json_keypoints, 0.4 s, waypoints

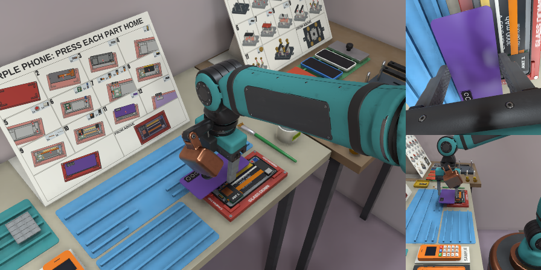R 502 -235 36, 1 0 -100, -93 36 -1, 71. Camera 264 336 702, 32 -66 -68, -90 -44 0
{"arm": {"points": [501.6, -235.3, 155.9, 544.7, -251.8, 36.2, 460.2, -219.1, 35.5]}}

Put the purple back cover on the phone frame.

{"arm": {"points": [442.3, -254.4, 151.1, 483.3, -270.9, 31.2, 401.5, -239.2, 31.0]}}
